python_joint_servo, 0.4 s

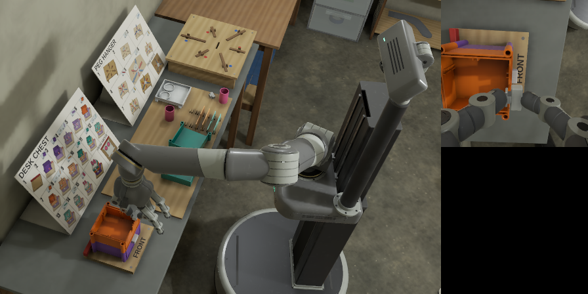R joints -65 53 -71 85 22 94 158, 615 240 205, -1 -1 -100, -96 27 1, 15, tips 0 -21 175, 30 95 176, 0 17 178, -30 95 176. Torso joints 711. Base. Camera 458 1107 1608, -6 -63 -77, -100 -3 9
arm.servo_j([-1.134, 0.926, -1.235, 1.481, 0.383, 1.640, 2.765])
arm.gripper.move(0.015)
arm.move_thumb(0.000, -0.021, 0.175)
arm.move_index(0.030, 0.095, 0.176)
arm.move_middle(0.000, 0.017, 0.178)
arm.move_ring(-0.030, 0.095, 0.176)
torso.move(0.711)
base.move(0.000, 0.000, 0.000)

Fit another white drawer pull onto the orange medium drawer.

arm.servo_j([-1.130, 0.987, -1.206, 1.476, 0.464, 1.583, 2.792])
arm.gripper.move(0.000)
arm.move_thumb(0.000, -0.009, 0.171)
arm.move_middle(0.000, -0.002, 0.169)
